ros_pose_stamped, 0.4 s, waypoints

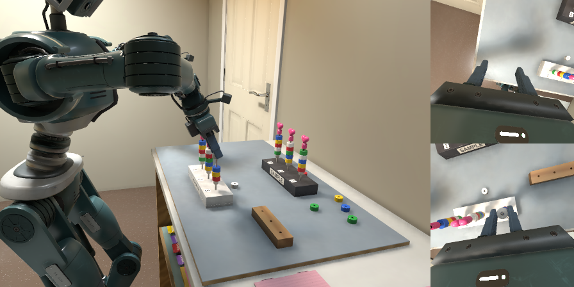R 445 -80 165, 41 10 -91, 22 -97 0, 23. L 346 328 244, 32 8 -94, 23 -97 0, 60. Base. Camera 367 -906 460, 8 95 -31, 100 -8 2
right_pose: {position: {x: 0.4453, y: -0.0795, z: 0.1645}, orientation: {x: -0.970, y: -0.109, z: -0.215, w: 0.027}}
right_gripper: {position: 0.0231}
left_pose: {position: {x: 0.3458, y: 0.3280, z: 0.2441}, orientation: {x: -0.979, y: -0.113, z: -0.168, w: 0.020}}
left_gripper: {position: 0.0603}
base: {forward: 0.0000, left: 0.0000, turn_left: 0.000}

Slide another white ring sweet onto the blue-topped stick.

right_pose: {position: {x: 0.4455, y: -0.0792, z: 0.1394}, orientation: {x: -0.970, y: -0.109, z: -0.216, w: 0.027}}
right_gripper: {position: 0.0192}
base: {forward: 0.0000, left: -0.0001, turn_left: 0.000}
